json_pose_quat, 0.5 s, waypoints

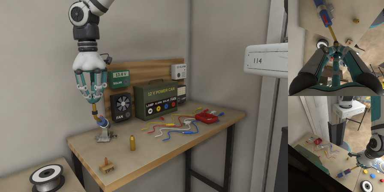R 614 -229 1061, 1 0 -100, 2 100 0, 2, tips 0 -9 148, 9 -2 148, 5 8 148, -5 7 150, -9 -3 147. Camera 529 363 1194, -14 -96 -23, -99 15 -4
{"arm": {"position": [0.614, -0.229, 1.061], "rotation": [0.003, 0.008, 1.000, 0.001], "gripper": 0.002, "thumb": [0.000, -0.009, 0.148], "index": [0.009, -0.002, 0.148], "middle": [0.005, 0.008, 0.148], "ring": [-0.005, 0.007, 0.150], "little": [-0.009, -0.003, 0.147]}}

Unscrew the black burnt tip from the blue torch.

{"arm": {"rotation": [0.000, -0.458, 0.889, 0.001], "gripper": 0.013, "thumb": [0.000, 0.008, 0.137], "index": [-0.015, 0.006, 0.130], "middle": [-0.008, -0.015, 0.131], "ring": [0.011, -0.015, 0.132], "little": [0.011, 0.005, 0.132]}}
